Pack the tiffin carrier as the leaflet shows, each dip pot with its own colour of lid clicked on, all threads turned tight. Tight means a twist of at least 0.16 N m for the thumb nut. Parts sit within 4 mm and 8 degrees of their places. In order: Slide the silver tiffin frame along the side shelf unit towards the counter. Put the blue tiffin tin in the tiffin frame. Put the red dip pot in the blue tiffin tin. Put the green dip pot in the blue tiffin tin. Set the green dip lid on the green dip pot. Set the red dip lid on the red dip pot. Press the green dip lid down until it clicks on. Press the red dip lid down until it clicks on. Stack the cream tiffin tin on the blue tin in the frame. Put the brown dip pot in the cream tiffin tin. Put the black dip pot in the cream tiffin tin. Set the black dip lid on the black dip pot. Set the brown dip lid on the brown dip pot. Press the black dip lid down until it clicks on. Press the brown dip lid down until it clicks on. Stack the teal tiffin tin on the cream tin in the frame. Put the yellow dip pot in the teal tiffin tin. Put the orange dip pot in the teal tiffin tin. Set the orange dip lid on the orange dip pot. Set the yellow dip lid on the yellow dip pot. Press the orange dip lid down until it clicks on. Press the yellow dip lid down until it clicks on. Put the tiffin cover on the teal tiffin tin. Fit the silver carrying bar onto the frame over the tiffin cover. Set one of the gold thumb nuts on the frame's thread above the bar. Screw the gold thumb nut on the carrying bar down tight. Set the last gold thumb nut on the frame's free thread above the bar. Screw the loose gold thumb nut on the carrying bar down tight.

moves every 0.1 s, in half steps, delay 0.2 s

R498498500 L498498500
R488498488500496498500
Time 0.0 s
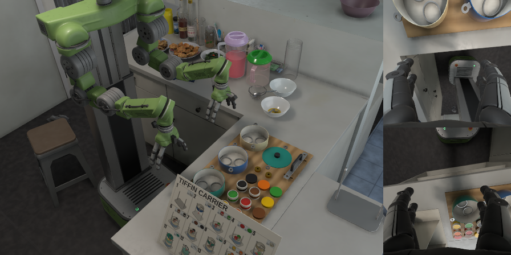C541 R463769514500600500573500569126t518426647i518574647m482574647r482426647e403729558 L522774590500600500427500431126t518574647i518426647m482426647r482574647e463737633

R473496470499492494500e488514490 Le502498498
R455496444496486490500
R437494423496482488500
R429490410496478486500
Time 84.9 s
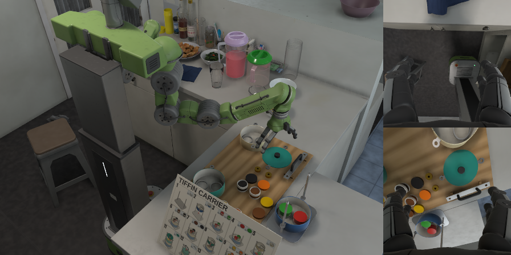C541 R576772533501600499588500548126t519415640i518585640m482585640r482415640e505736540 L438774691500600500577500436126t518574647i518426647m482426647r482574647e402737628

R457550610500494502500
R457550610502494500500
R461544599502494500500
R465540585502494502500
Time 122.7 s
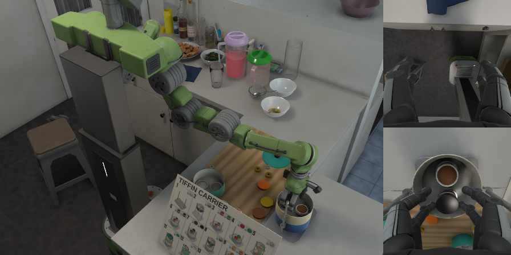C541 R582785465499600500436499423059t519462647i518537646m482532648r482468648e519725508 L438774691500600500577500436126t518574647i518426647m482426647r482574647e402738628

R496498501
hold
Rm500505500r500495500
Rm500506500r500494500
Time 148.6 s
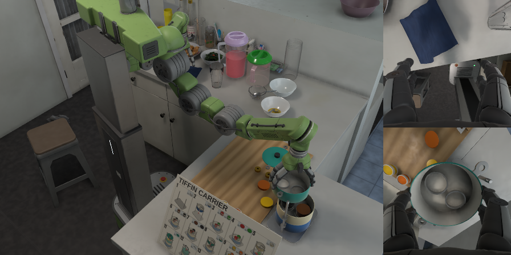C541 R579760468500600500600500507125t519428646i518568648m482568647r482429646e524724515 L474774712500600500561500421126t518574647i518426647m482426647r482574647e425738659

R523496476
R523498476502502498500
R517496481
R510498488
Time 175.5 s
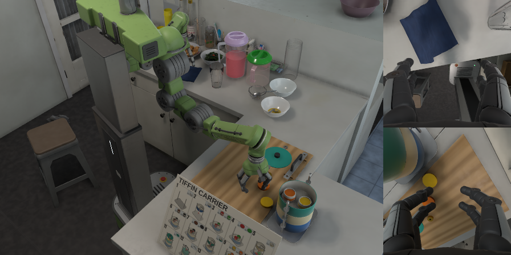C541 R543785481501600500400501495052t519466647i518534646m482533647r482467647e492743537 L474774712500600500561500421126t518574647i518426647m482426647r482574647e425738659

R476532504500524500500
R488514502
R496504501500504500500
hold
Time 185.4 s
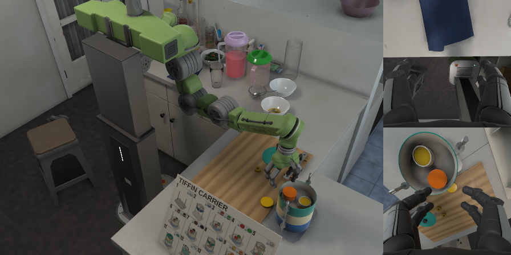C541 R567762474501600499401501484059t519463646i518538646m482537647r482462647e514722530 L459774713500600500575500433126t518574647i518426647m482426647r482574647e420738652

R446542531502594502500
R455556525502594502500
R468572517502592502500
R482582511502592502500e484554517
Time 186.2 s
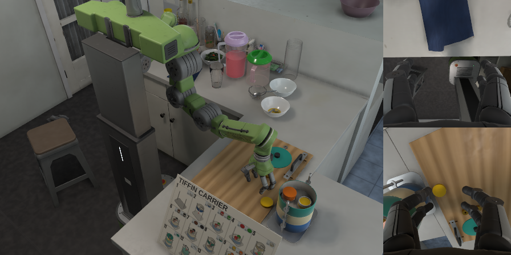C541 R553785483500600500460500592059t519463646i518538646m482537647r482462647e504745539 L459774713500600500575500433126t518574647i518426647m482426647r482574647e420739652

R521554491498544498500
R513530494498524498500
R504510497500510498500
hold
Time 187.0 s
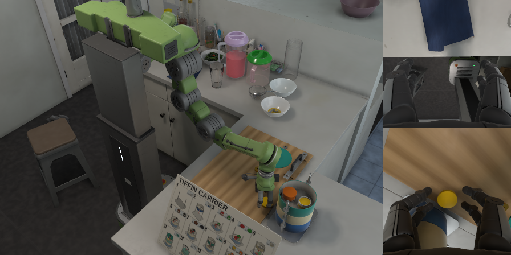C541 R557800481500600500503500600059t519463646i518538646m482537647r482462647e507752537 L459774713500600500575500433126t518574647i518426647m482426647r482574647e420739652

R500528500
R498520500
R498510500
R498502500
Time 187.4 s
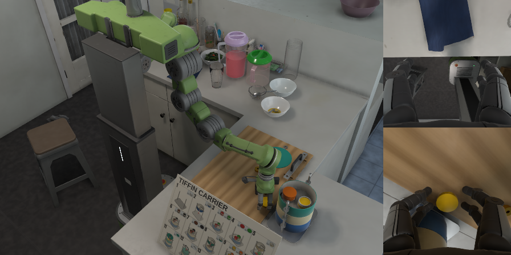C541 R558805481500600500503500600059t519463646i518538646m482537646r482462647e507754537 L459774713500600500575500433126t518574647i518426647m482426647r482574647e420738652

hold
hold
Rm500496500r500505500
Rm500497501r500503501
hold
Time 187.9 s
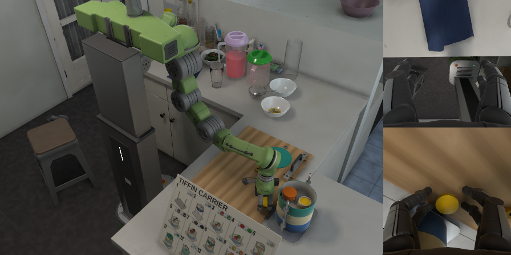C541 R558806481500600500503500600059t519463646i518538646m482537646r482462647e507754537 L459774713500600500575500433126t518574647i518426647m482426647r482574647e420739652

Rm500497501r500503501
Rm500497501r500504501
Rm500497500
Rm500496500r500504500
Rm500496500r500505500
Rr500505499
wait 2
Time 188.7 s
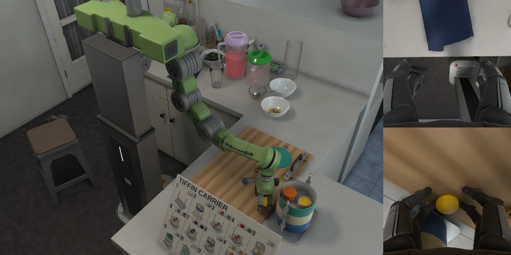C541 R558806481500600500503500600059t519463646i518538646m482532648r482468648e507754537 L459774713500600500575500433126t518574647i518426647m482426647r482574647e420739652

R498488500r500504500
R498476500
R498466500
R498464500
R496474501
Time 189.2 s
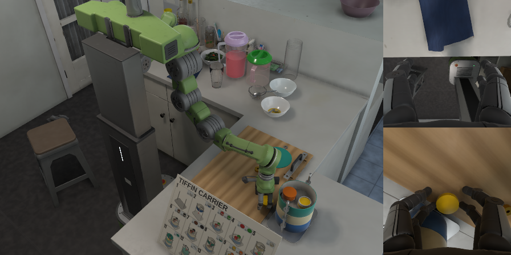C541 R558803481500600500503500600059t519463646i518538646m482533648r482468648e507754537 L459774713500600500575500433126t518574647i518426647m482426647r482574647e420739652

R496488501500500500500
hold
hold
R494476503500504500500
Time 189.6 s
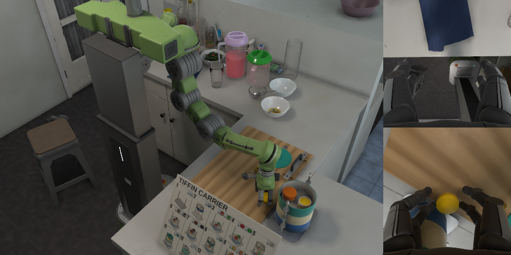C541 R558799481500600500503500600059t519463646i518538646m482533648r482468648e507752537 L459774713500600500575500433126t518574647i518426647m482426647r482574647e420739652

R491446508500510500500
R491414509500516500500
R495396509500522500500
R506384501500526500500
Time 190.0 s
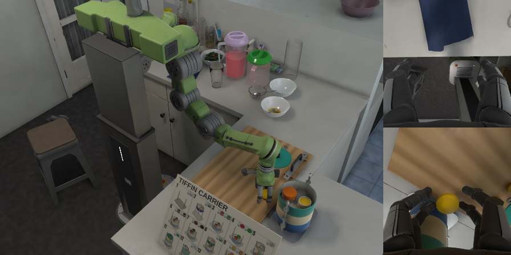C541 R557792482500600499507501600059t519463646i518538646m482533648r482468648e507750537 L459774713500600500575500433126t518574647i518426647m482426647r482574647e420739652

R517384491502528500500
R538398474502530502500
R556420459502534502500
R574444444500538500500
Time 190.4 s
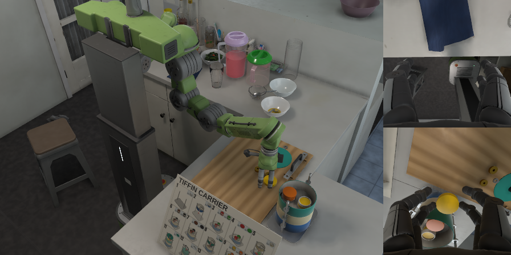C541 R560767480500600500528500596059t519463646i518538646m482533648r482469648e512733533 L458774713500600500575500433126t518574647i518426647m482426647r482574647e420739652

R585464436500540498500
R590484431500540498500
R586500432498538498500
R564520447498530498500
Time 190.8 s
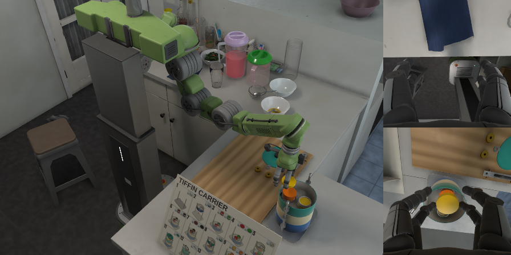C541 R577759468499600501554500584059t519463646i518538646m482533648r482469648e527723519 L459774713500600500575500433126t518574647i518426647m482426647r482574647e420738652

R541534467495518497500
R518536485495508495500
R503526495
R496514499
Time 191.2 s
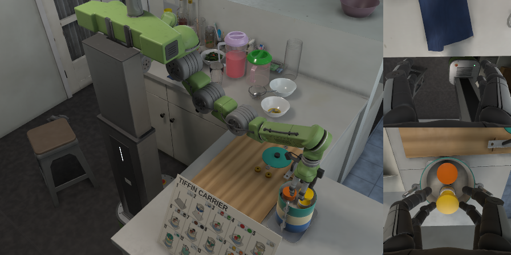C541 R588765460498600501565501576059t519463646i518538646m482533648r482469648e535722512 L459774713500600500575500433126t518574647i518426647m482426647r482574647e420739652

R496506499500500498500
hold
R498498500
R498500502
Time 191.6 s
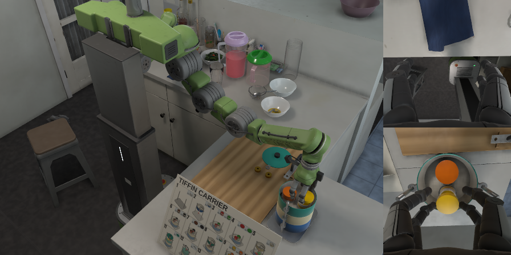C541 R588767460500600500566500575059t519463646i518538646m482533648r482469648e535724512 L459774713500600500575500433126t518574647i518426647m482426647r482574647e420739652

R496514503
R494530503
R494534501
R496528501
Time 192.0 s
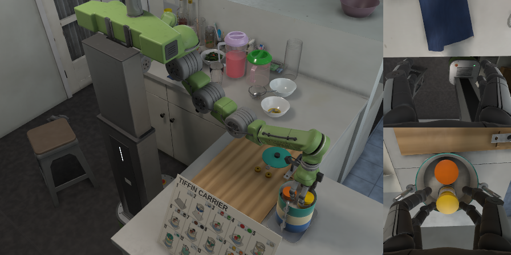C541 R588770460500600500566500575059t519463646i518538646m482533648r482469648e534726513 L459774713500600500575500433126t518574647i518426647m482426647r482574647e420739652

R498514498
R498504500
hold
hold
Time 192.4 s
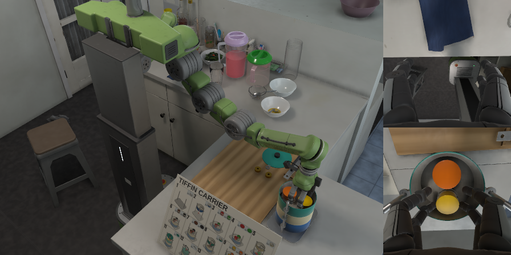C541 R588774460500600500566500575059t519463646i518538646m482533648r482469648e534728513 L459774713500600500575500433126t518574647i518426647m482426647r482574647e420739652

Rm500505500r500495500
Rr500494500
Rm500506500r500494500
Rm500503500r500496500
Rm500501499r500497499
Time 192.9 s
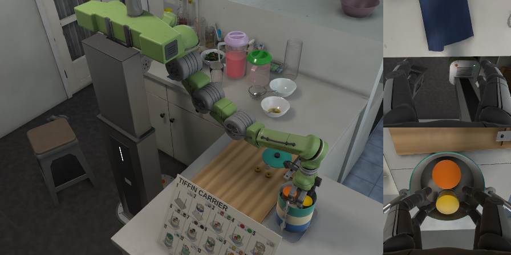C541 R588774460500600500566500575059t519463646i518538646m482535648r482466648e534728513 L459774713500600500575500433126t518574647i518426647m482426647r482574647e420739652

hold
Rm500501499
Rm500501500r500498499
hold
Rr500498500
Rm500500501r500499501
Rm500499501r500501501
R498496500r500502501
R498486498r500502501
R498476500m500500499r500501500
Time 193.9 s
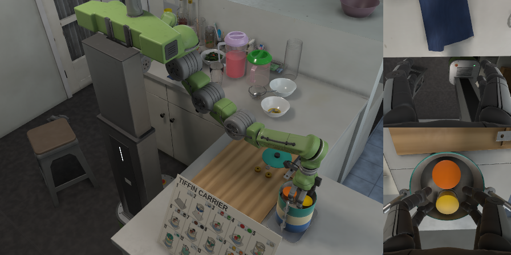C541 R588774460500600500566500575059t519463646i518538646m482537648r482463648e534728513 L459774713500600500575500433126t518574647i518426647m482426647r482574647e420739652

R496474501m500501499r500499499
R496480501r500498499
R496488501r500498499
hold
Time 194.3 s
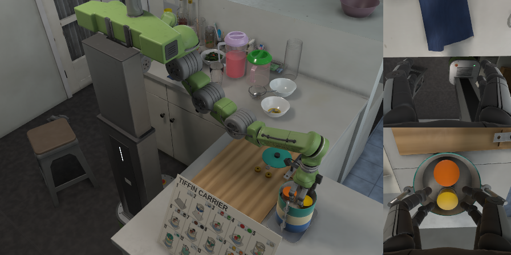C541 R588770460500600500566500575059t519463646i518538646m482537647r482464648e534727513 L459774713500600500575500433126t518574647i518426647m482426647r482574647e420739652

hold
hold
R491498506t500503500i500497500m500497499r500503499
R485498510t500508500i500492500m500491499r500509499
R482500513t500512500i500488500m500488500r500512500
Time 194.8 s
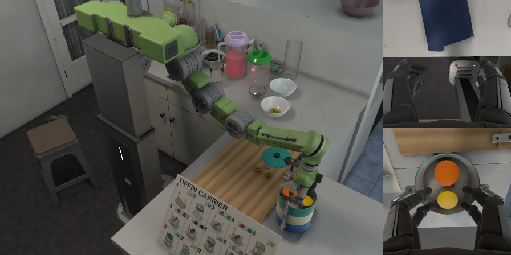C541 R588769460500600500566500575059t519463646i518538646m482537647r482463647e534726513 L459774713500600500575500433126t518574647i518426647m482426647r482574647e420739652

R482498513t500512500i500488500m500488500r500512500
R482500513t500512500i500488500m500488500r500511500
R484500513t500512500i500488500m500488500r500512500
R484500513t500501500i500498500m500498500r500502500
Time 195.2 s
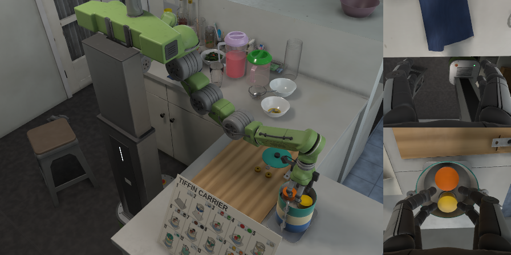C541 R585769462500600500566500575038t519474647i518528646m482527647r482473647e532729514 L459774713500600500575500433126t518574647i518426647m482426647r482574647e420739652

R484498513t500507498i500489497m500489497r500511497
R482498513t500502500i500498500m500497500r500502500
R482500513t500504500i500496500m500496500r500504500
R484506513t500502500i500497500m500497500r500503500
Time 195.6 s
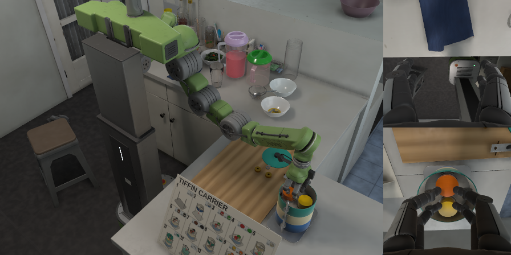C541 R582770465500600500566500575021t519482646i518519646m482518646r482482646e530732516 L459774713500600500575500433126t518574647i518426647m482426647r482574647e420739652

R487510510t500512495i500482493m500482492r500518493
R491518506t500502499i500498499m500497499r500502499
R496522501t500497502i500503502m500504502r500497502
R498524500t500494503
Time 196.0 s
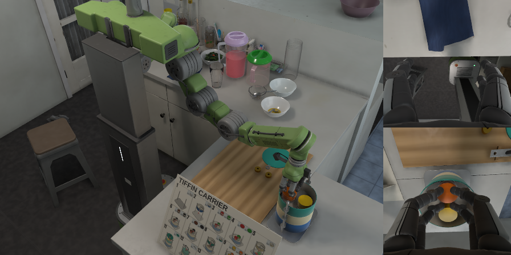C541 R579771467500600500566500575000t519492644i518507643m482506643r482493643e528735519 L459774713500600500575500433126t518574647i518426647m482426647r482574647e420739652

R498524500t500494503i500506503m500508503r500494503
R496526501t500494503i500506503m500507503r500494503
Rt500493503i500507503m500508503r500493503
Rt500492503i500508503m500509503
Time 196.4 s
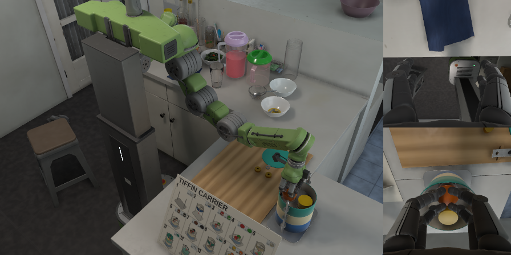C541 R579773467501600499566500575003t519491645i518510644m482509645r482490645e528736519 L458775713500600500575500433126t518574647i518426647m482426647r482574647e420739652

Rt500491504i500509504m500510504r500492504
R498522502t500490504m500511504r500491504
R498504502t500489504i500510504m500511504r500490504
R500486498t499488504i500511504m500511503r500489503
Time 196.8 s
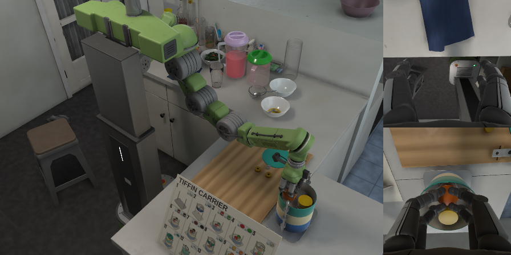C541 R579773467501600499566500575004t519490645i518510645m482510645r482490645e528736519 L458775713500600500575500433126t518574647i518426647m482426647r482574647e420739652

R510480486i500509503m500509503
R526478476t500499501i500502501m500503501r500497501
R539486465t500505499i500496499m500496499r500504499
R544492461t501507498i500494498m500493498r500506498
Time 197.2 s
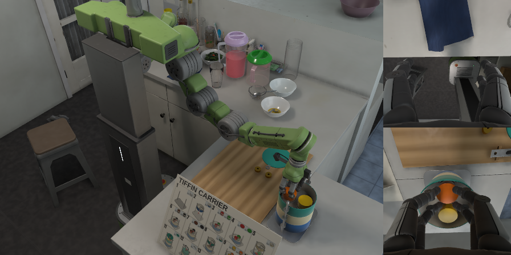C541 R581770465500600500566500575026t518479649i518520649m482521649r482480648e530732516 L459774713500600500575500433126t518574647i518426647m482426647r482574647e421739652

R539502465
R528510475
R514518486
R503522495
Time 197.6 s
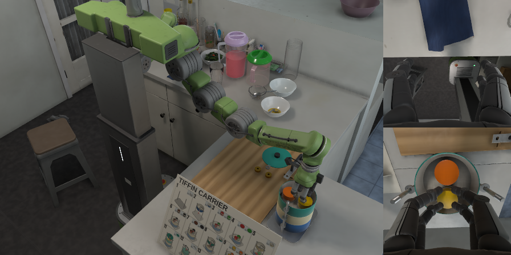C541 R589770459499600501566500575015t519485647i518515647m482516647r482485647e536724511 L459774713500600500575500433126t518574647i518426647m482426647r482574647e420738652

R498526500
R496530501
R496530501t499501500i500499500
hold
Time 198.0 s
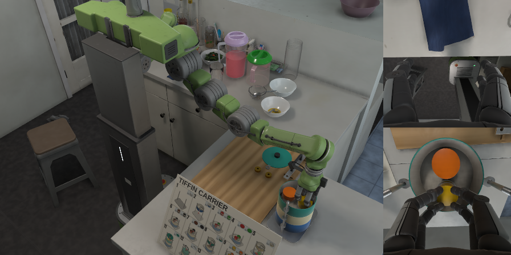C541 R591772457500600499566500575013t519486647i518515647m482514647r482486646e537722510 L458774713500600500575500433126t518574647i518426647m482426647r482574647e420738652

Rr500501500
hold
R496526501t499497500i500502500m500503500r500497500
R496502501t499490500i500509500m500510500r500490500
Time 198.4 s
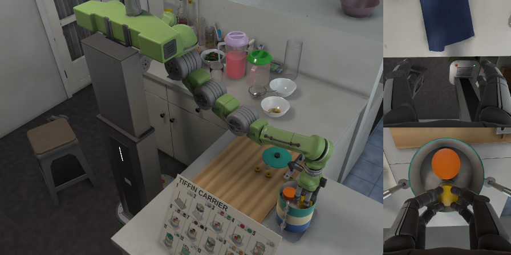C541 R591772457501600499566500575013t519486647i518515646m482514646r482486646e537722510 L458775713500600500575500433126t518574647i518426647m482426647r482574647e420739652

R494472503t499483500i500516500m500517500r500483500
R487438510500504500500t500482500i500518500m500519500r500482500
R475418522500510500500t500493500i500509500m500509500r500492500
R465434544500516500500t501501500i500501500m500501500r500499500
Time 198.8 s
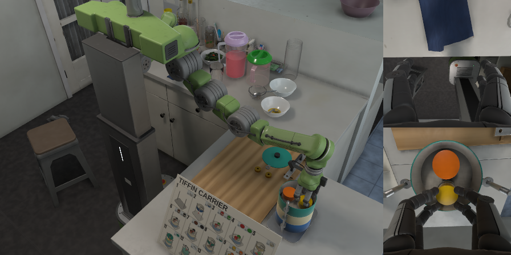C541 R591767458500600500566500575041t518471647i518527646m482528646r482472646e537722511 L459774712500600500575501433126t518574647i518426647m482426647r482574647e421739652

R465462558500520500500m500497500
R466482566502524502500r500502500
R470498580502532502500t500501500
R474514603502540502500
